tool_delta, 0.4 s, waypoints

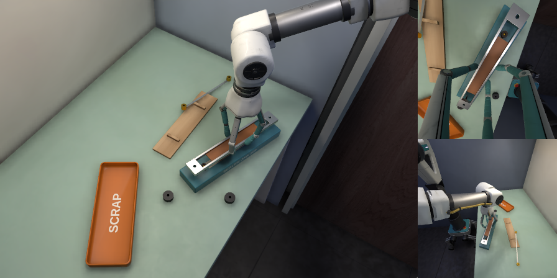R 113 803 561, 0 100 0, 63 0 -78, 47, tips 0 -32 205, 24 16 204, -24 16 204. Base. Camera 881, 4 82 58, 100 -5 0

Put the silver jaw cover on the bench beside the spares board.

R578413507500499481485t500512498i494492498m506492499 B500500500
